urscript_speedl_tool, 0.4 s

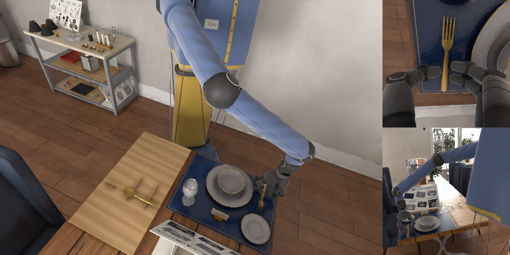R 478 965 536, -7 100 3, -91 -8 40, 17, tips 0 -22 159, 15 18 160, -15 18 160. Camera 1758, 7 70 71, 100 -10 0

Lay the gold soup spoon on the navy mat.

speedl(in_tool([0.018, 0.076, -0.093, 0.02, -0.01, 0.24]), a=5)
rq_move(230)
set_thumb([0.000, 0.003, 0.000])
set_index([0.000, 0.000, 0.000])
set_middle([0.000, 0.000, 0.000])
